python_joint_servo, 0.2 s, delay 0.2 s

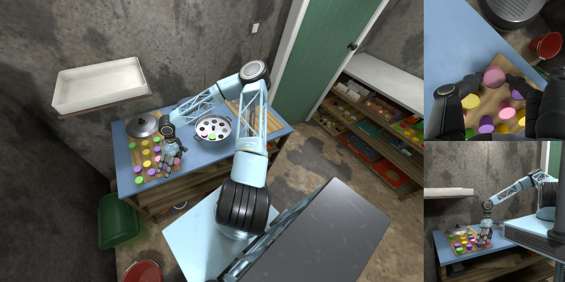R joints 53 75 66 124 -81 61 -51, 547 16 42, -12 8 -99, -40 91 12, 43, tips 0 -35 176, 30 120 161, 0 31 178, -30 119 162. Torso joints 552. Camera -1 158 926, 48 -37 -80, -61 -79 0
arm.servo_j([0.930, 1.317, 1.155, 2.158, -1.416, 1.061, -0.892])
arm.gripper.move(0.043)
arm.move_thumb(0.000, -0.035, 0.176)
arm.move_index(0.030, 0.120, 0.161)
arm.move_middle(0.000, 0.031, 0.178)
arm.move_ring(-0.030, 0.119, 0.162)
torso.move(0.552)

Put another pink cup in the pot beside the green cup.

arm.servo_j([0.955, 1.279, 1.207, 2.173, -1.361, 1.087, -0.911])
arm.gripper.move(0.028)
arm.move_thumb(0.000, -0.031, 0.175)
arm.move_index(0.030, 0.117, 0.163)
arm.move_middle(0.000, 0.026, 0.177)
arm.move_ring(-0.030, 0.117, 0.163)
